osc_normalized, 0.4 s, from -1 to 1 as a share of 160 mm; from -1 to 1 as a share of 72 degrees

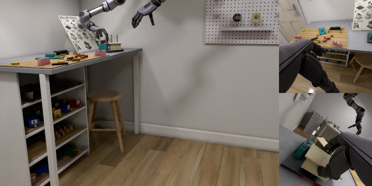R 246 -359 883, -20 28 -94, -51 79 35, 42, tips 15 20 124, 23 76 126, 5 77 125, -12 43 56, -28 41 51. L 159 199 1003, -11 -40 -91, -98 21 3, 96, tips 15 12 123, 26 -105 124, 5 -106 125, -16 -106 122, -40 -102 103. Base. Camera 850 1717 998, -39 -89 -24, -92 40 -1

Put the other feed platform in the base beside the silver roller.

[-0.005, -0.001, -0.060, 0.000, 0.000, 0.000, 0.51, 0.000, 0.000, 0.000, 0.000, 0.000, 0.000, 0.000, 0.000, 0.000, 0.000, 0.000, 0.000, 0.000, 0.000, 0.000, 0.000, 0.000, 0.000, 0.000, 0.000, 0.000, -1.00, 0.000, 0.000, 0.000, 0.000, 0.000, 0.000, 0.000, 0.000, 0.000, 0.000, 0.000, 0.000, 0.000, 0.000, 0.000, 0.000, 0.000, 0.000]
